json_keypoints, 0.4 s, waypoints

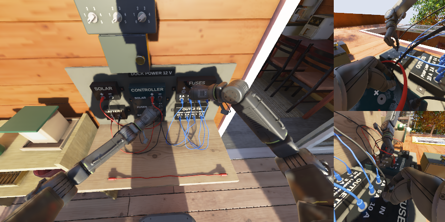R 590 -158 283, 79 0 -62, 1 100 0, 3, tips 14 28 104, 13 49 105, 6 38 52, -8 36 47, -18 35 43. L 592 5 187, 77 -56 -32, 0 50 -87, 1, tips 12 -30 104, 14 -51 106, 6 -38 52, -8 -36 47, -18 -35 42. Base. Camera 134 -5 654, 70 -4 -72, -6 -100 0
{"right": {"points": [495.6, -157.7, 357.4, 590.0, -169.5, 283.4, 590.1, -146.8, 283.4], "thumb": [13.6, 27.9, 103.8], "index": [13.3, 48.8, 105.1], "middle": [5.5, 37.8, 52.5], "ring": [-8.3, 35.7, 46.7], "little": [-18.4, 34.7, 42.9]}, "left": {"points": [499.8, 71.8, 225.1, 591.8, 10.5, 177.3, 591.8, -0.1, 195.8], "thumb": [12.2, -30.3, 104.4], "index": [13.8, -50.7, 105.9], "middle": [5.7, -37.7, 52.3], "ring": [-8.2, -36.2, 46.7], "little": [-18.4, -35.4, 42.4]}, "base": [0.0, 0.0, 0.000]}

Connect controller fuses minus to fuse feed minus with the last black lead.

{"right": {"points": [504.5, -154.0, 357.8, 598.9, -164.4, 283.7, 599.0, -144.4, 283.7], "thumb": [13.8, 36.4, 101.0], "index": [14.4, 40.1, 102.0], "ring": [-8.3, 35.3, 47.0], "little": [-18.2, 34.7, 42.9]}, "left": {"points": [505.3, 70.3, 226.0, 597.4, 8.7, 178.8, 597.4, -1.3, 196.1], "thumb": [13.5, -41.3, 100.6], "index": [15.3, -38.7, 101.9], "ring": [-8.2, -36.0, 46.8], "little": [-18.2, -35.4, 42.4]}, "base": [-0.1, 0.0, 0.000]}
